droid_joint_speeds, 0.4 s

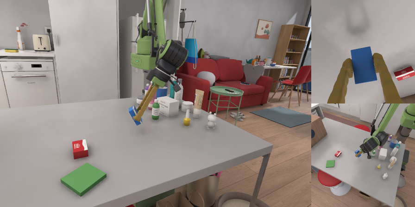R joints -72 62 142 -29 90 92, 415 740 77, 44 -16 -89, 34 94 0, 39. Torso joints 330. Camera 646 1315 328, -44 -84 -32, -89 45 5

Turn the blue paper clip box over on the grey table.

[-0.23, 0.35, -0.10, -0.67, 0.35, 0.31, 0.64, 0.000]
